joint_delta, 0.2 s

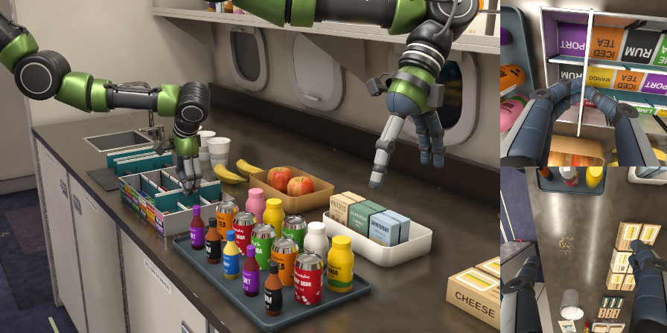R joints 46 72 12 -30 -112 -51, 501 -734 305, 0 0 -100, 100 0 0, 126, tips 0 -75 146, 12 74 147, -12 74 147. L joints -40 33 52 -31 -103 -61, 526 -99 84, -2 -7 -100, 15 99 -8, 0, tips 0 6 144, 12 -7 146, -12 -7 146. Torso joints 836. Base. Camera -191 -1174 579, 62 72 -32, 76 -65 -1

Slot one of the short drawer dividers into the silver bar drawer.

R500500500500500500500 L500513442505539523500t500475485i500524486m500521488 B500500500
